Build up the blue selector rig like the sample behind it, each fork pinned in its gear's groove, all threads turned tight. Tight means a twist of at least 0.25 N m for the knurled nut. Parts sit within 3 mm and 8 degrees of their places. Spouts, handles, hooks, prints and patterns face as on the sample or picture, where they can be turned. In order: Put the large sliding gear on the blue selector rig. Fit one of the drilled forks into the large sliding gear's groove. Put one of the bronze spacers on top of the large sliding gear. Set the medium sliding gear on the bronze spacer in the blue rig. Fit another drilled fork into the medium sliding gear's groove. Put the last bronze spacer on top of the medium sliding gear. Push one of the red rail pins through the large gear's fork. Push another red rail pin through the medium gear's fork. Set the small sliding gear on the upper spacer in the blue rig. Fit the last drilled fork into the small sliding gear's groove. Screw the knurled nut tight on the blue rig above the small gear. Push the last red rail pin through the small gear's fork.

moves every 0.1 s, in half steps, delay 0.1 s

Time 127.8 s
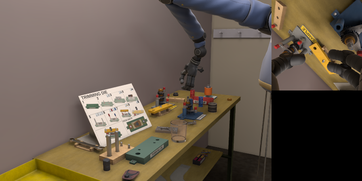C513 R575596720462585537508543410047t500465659i515533660m485534660e541458628

R512494628519514512500
R512500635513514505500
R510506634507514503500e497552566
R509510636506514502500e500554569
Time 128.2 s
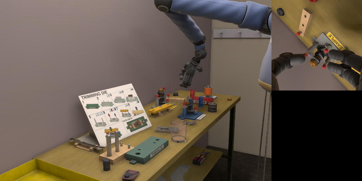C513 R577596748461579549497551414047t500465659i515533660m485534660e540467644

R509514636506514502500e503554571
R512518635506514500500e506556570
R511522636506514502500e512552576
R509526636502514501500
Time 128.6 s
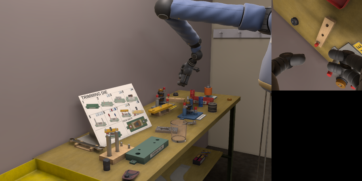C513 R579600778465577554488554417047t500465659i515533660m485534660e543476661

R508530633495514496500
R508534633486514492500
R508538633477512486500
R508542627474510485500
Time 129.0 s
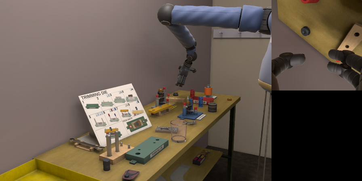C513 R581608806475584549483546413047t500465659i515533660m485534660e550483682

R507548615476506486500
R507548594480504490500
R506544565487502495500
R506534539493502497500
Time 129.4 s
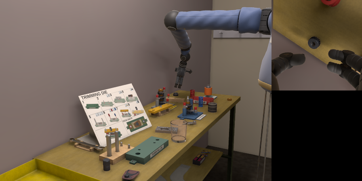C513 R582620827484592536483533407047t500465659i515533660m485534660e562491703

R503522519
R502510505
R501502498
R501498498500500500500
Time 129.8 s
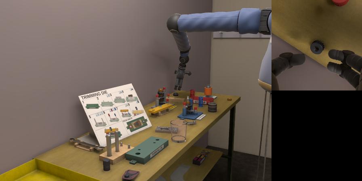C513 R583623830484592535483532407047t500465659i515533660m485534660e564494706

hold
R503498497
hold
R502496496
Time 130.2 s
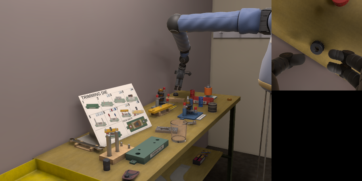C513 R583624830485593534483532407047t500465659i515533660m485534660e564494706

R502496496
R502496496
hold
hold
R498506504496500498500
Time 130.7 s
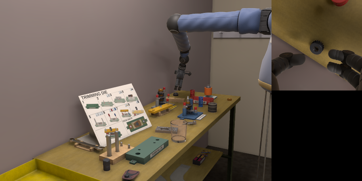C513 R582623830485593534483532407047t500465659i515533660m485534660e564494706

R496514509489500495500
R495524517476500490500
R495530524465500486500
R495530522463500485500
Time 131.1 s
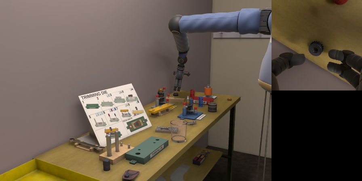C513 R581628832490597523484521403047t500465659i515533660m485534660e574498718

R495526517469500487500
R497520512476498490500
R498518504485498494500
R501516498t500505500i500494500m500494500
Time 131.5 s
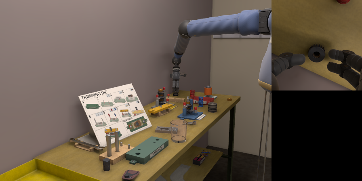C513 R580635836500600501486501401047t500465659i515533660m485534660e591506733

R500514496t500511500i500488500m500488500
R502512494i500488500m500488500
Rt500511500i500489500m500489500
Rt500499499i500500499m500502499
